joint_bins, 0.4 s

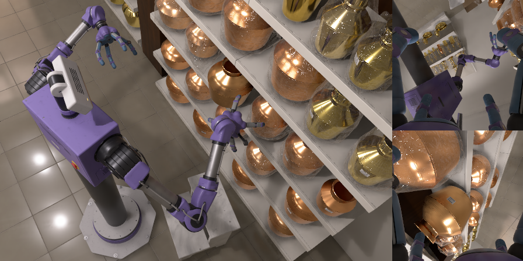R joints 11 52 121 -158 92 55, 626 -388 1076, 67 10 -74, -44 85 -28, 195, tips 0 -125 171, 139 0 161, 0 139 161, -125 0 171. L joints 22 46 88 -120 146 -30, 483 323 1103, -23 -89 -39, 96 -15 -24, 179, tips 0 100 179, 99 0 179, 0 -99 179, -99 0 179. Camera -235 -795 2514, 41 31 -86, 67 -74 5

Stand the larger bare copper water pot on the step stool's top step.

123 104 128 125 105 94 255 128 128 128 128 128 128 128 128 128 128 128 128 138 86 115 134 80 201 234 128 128 128 128 128 128 128 128 128 128 128 128
